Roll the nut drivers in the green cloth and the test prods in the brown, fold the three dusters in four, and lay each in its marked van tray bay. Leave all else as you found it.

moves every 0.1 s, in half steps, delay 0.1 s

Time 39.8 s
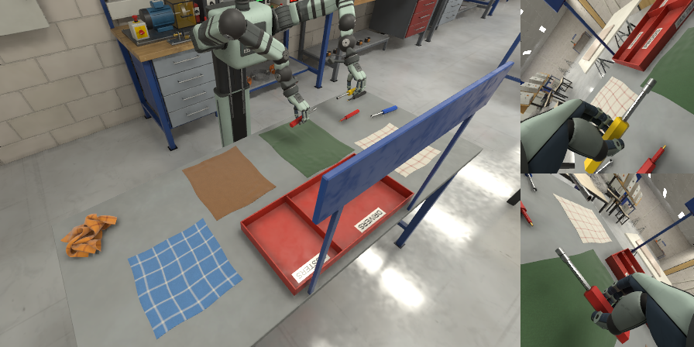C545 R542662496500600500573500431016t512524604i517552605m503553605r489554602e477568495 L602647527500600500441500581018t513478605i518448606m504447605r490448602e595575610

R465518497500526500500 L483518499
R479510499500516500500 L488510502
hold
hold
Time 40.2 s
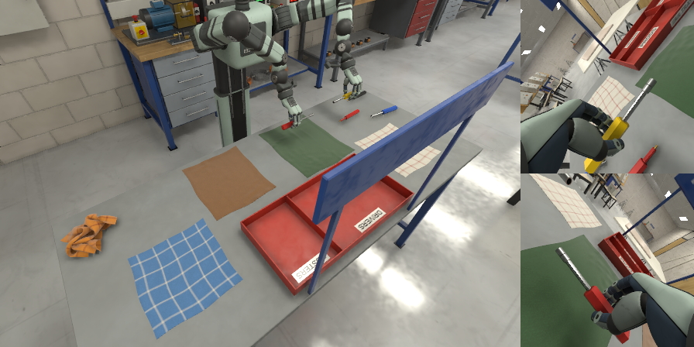C545 R536666495500600500559500419016t512524604i517552605m503553605r489554602e479569496 L600651527500600500441500581018t513478605i518448606m504447605r490448602e596576609

hold
R496518499500498500500 L497496499
R496536499500496500500 Lt501480494r500502499
R496544499500494500500
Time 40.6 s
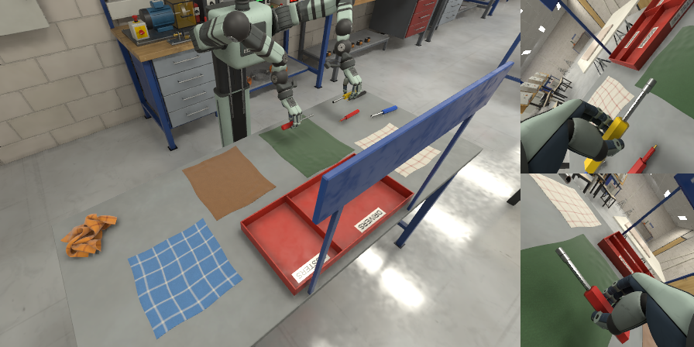C545 R536667495500600500559500419016t512524604i517552605m503553605r489554602e480570496 L600651527500600500441500581018t513478605i518448606m504447605r490448602e596576609

R496542499500494500500
R496534501500496500500
R496528501
R496524501e502528493
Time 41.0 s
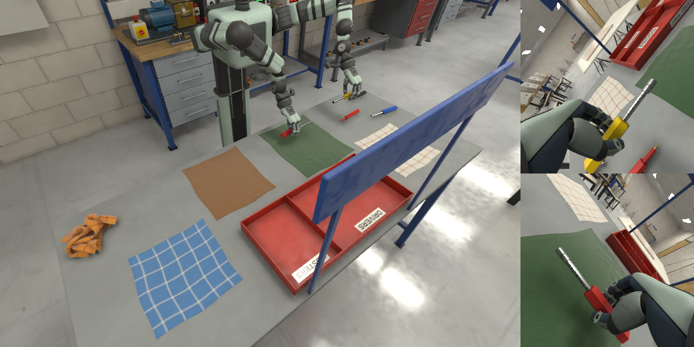C545 R536677494500600500562500422016t512524604i517552605m503553605r489554602e482578494 L600651526500600500441500581018t513478605i518448606m504447605r490448602e596576609

R496524501
hold
R498502501
R498498501
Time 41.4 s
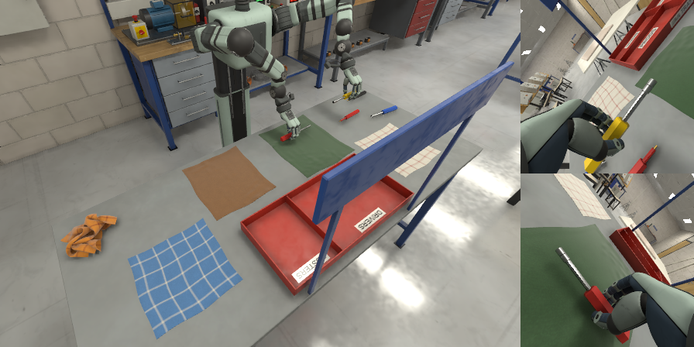C545 R536681495500600500562500422016t512524604i517552605m503553605r489554602e482581493 L600651526500600500441500581018t513478605i518448606m504447605r490448602e596577609

hold
Rt502518495m501494497
R497502499
R497506499
R496506501
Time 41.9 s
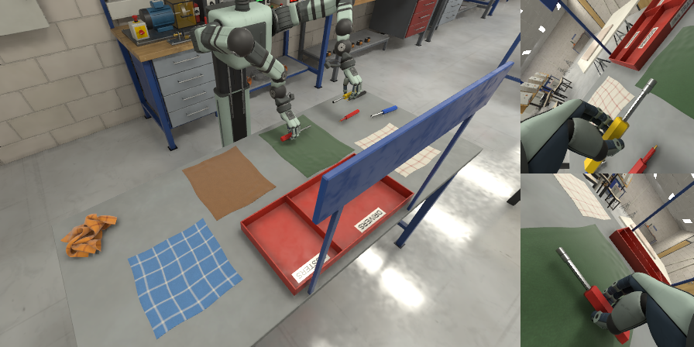C545 R536682494500600500562500422016t513524604i517552605m504552604r489553602e483581493 L600651527500600500441500581018t513478605i518448606m504447605r490448602e596577609

R497506503
R496506501499498498500
R498506501
R498506501t499519494m500495498 L496498501
